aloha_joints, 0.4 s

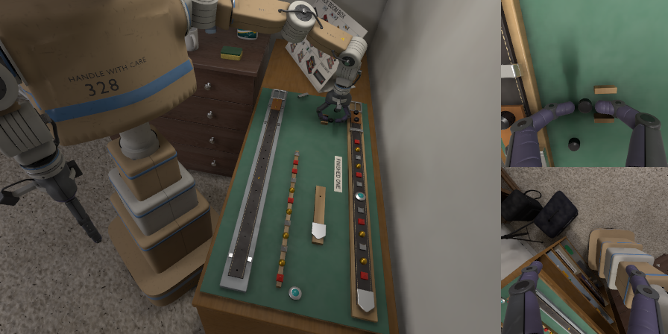R joints 129 35 -116 130 -68 21 3, 307 -236 214, 0 1 -100, -100 1 0, 126, tips 0 -74 146, 0 74 147. L joints 77 61 -107 36 -66 19 108, 328 657 10, 0 0 -100, -79 -62 0, 27, tips 0 23 130, 0 -21 130. Torso joints 514. Base. Camera 772 -194 757, -47 45 -76, 65 76 4
[1.344, 1.071, -1.869, 0.632, -1.150, 0.334, 1.886, 0.22, 0.000, 0.023, 0.130, 0.000, -0.021, 0.130, 2.253, 0.610, -2.022, 2.272, -1.182, 0.372, 0.050, 1.00, 0.000, -0.074, 0.146, 0.000, 0.074, 0.147, 0.514, 0.000, 0.000, 0.000]

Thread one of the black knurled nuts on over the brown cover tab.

[1.346, 1.073, -1.868, 0.636, -1.153, 0.331, 1.886, 0.14, 0.000, 0.018, 0.131, 0.000, -0.016, 0.131, 2.253, 0.609, -2.022, 2.271, -1.182, 0.373, 0.050, 1.00, 0.000, -0.074, 0.146, 0.000, 0.074, 0.147, 0.514, 0.000, 0.000, 0.000]
